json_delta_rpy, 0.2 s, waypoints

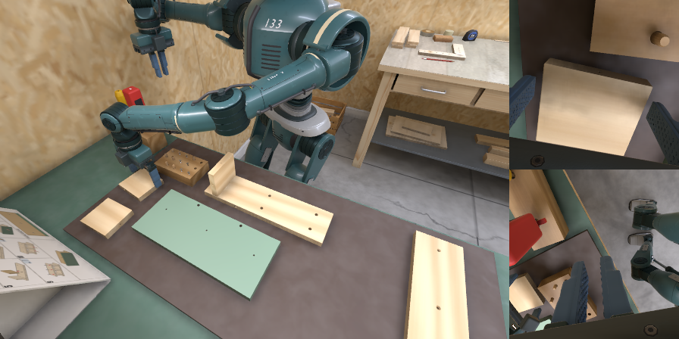R 350 -226 1106, 0 -1 -100, -99 -17 0, 14. L 542 -40 891, 0 0 -100, -31 95 0, 110. Base. Camera 583 600 1429, -42 -58 -70, -80 60 -2

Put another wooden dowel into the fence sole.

{"right": {"position": {"x": 0.0, "y": -0.1, "z": -0.1}}, "left": {"position": {"x": -0.1, "y": 0.2, "z": -13.6}}, "base": {"forward": -0.2, "left": 0.1, "turn_left": 0.0}}
